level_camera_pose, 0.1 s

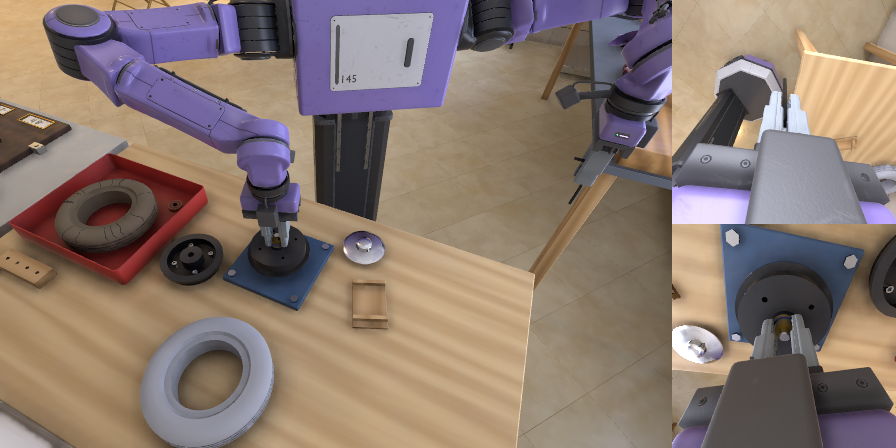R -104 552 474, 0 100 0, -100 0 6, 19. L 436 410 503, 0 100 0, -43 0 -90, 8. Base. Camera 637, 1 73 68, 100 -2 0
R474638369500600500400500506019 L609603376500600500457500410008 B500500500

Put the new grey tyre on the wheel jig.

R474638369500600500400500506036 L609603376500600500457500410000
